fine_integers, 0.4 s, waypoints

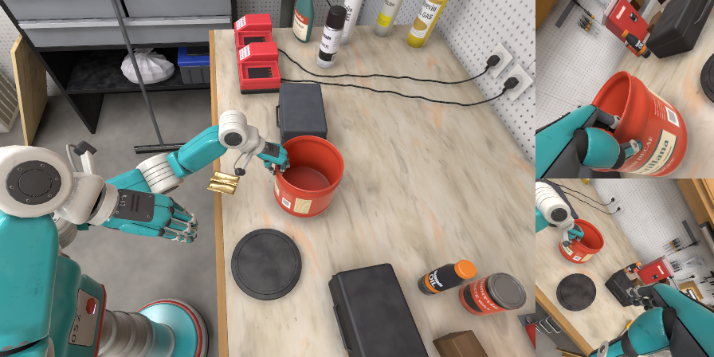R 294 60 345, 0 0 -100, 100 0 0, 63, tips 10 -8 81, 14 69 82, 3 70 83, -8 70 80, -19 69 68. L 494 266 125, 16 -3 -99, -97 19 -16, 1, tips 11 -22 82, 14 -34 83, 3 -33 81, -9 -30 81, -18 -34 72. Camera 397 -106 714, 10 52 -85, 99 -12 4
29440,5982,34459,-22209,-22210,66,6340,982,-761,8133,1394,6941,8211,259,6984,8272,-829,7006,8028,-1859,6864,6762,49353,26632,12543,-19222,23472,-1936,97,1067,-2240,8225,1376,-3361,8279,267,-3294,8066,-852,-3005,8075,-1827,-3407,7180

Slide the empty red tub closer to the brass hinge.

29390,5940,34409,-22207,-22207,41,6340,982,-761,8133,1394,6941,8211,259,6984,8273,-829,7005,8029,-1859,6863,6762,43341,26850,12543,-19237,23536,-1924,0,1167,-4440,7225,1293,-2281,7788,267,-3145,7967,-758,-2686,7912,-1790,-3336,7194
